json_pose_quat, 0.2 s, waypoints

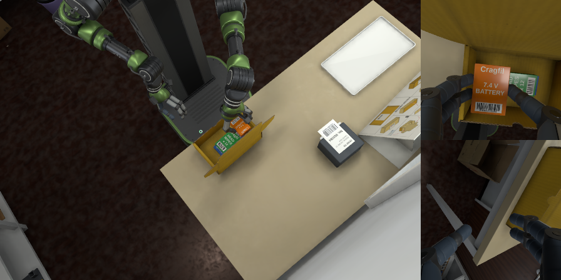R 268 -217 872, 70 7 -71, 58 52 63, 54, tips 0 -36 145, 12 35 147, -12 35 147. L 487 -63 936, 21 2 -98, 6 -100 -1, 43, tips 0 30 145, 12 -30 147, -12 -31 146. Base. Camera 948 -308 2334, -33 8 -94, 61 78 -14
{"right": {"position": [0.268, -0.217, 0.872], "rotation": [0.316, 0.438, 0.814, 0.215], "gripper": 0.054, "thumb": [0.000, -0.036, 0.145], "index": [0.012, 0.035, 0.147], "middle": [-0.012, 0.035, 0.147]}, "left": {"position": [0.487, -0.063, 0.936], "rotation": [0.009, -0.994, -0.031, -0.107], "gripper": 0.043, "thumb": [0.000, 0.030, 0.145], "index": [0.012, -0.030, 0.147], "middle": [-0.012, -0.031, 0.146]}, "base": [0.000, 0.000, 0.000]}

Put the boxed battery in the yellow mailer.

{"right": {"gripper": 0.055, "thumb": [0.000, -0.037, 0.146]}, "left": {"position": [0.483, -0.116, 0.938], "rotation": [0.002, -0.992, -0.023, -0.125], "gripper": 0.028, "thumb": [0.000, 0.019, 0.143], "index": [0.012, -0.020, 0.145], "middle": [-0.012, -0.024, 0.145]}}
